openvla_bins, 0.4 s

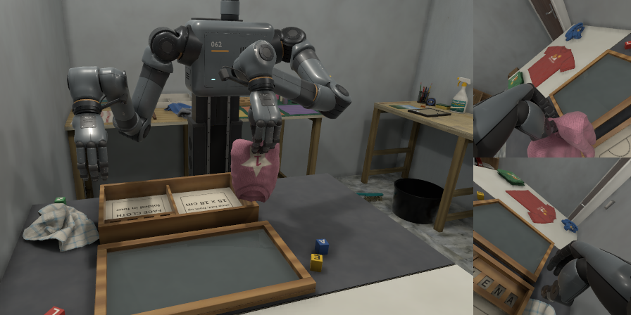R -328 31 848, -4 93 36, 32 36 -88, 30, tips 17 24 124, 26 70 125, 6 70 125, -15 70 121. L 51 -27 880, -10 87 48, -31 -48 82, 0, tips 13 -37 123, 24 -51 125, 6 -54 126, -13 -48 121. Base. Camera 541, 4 -93 -36

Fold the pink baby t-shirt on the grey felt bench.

128 128 128 128 128 128 80 128 128 128 128 128 128 128 128 128 128 128 128 151 119 155 173 124 143 0 128 128 128 128 128 128 128 128 128 128 128 128 128 128 128
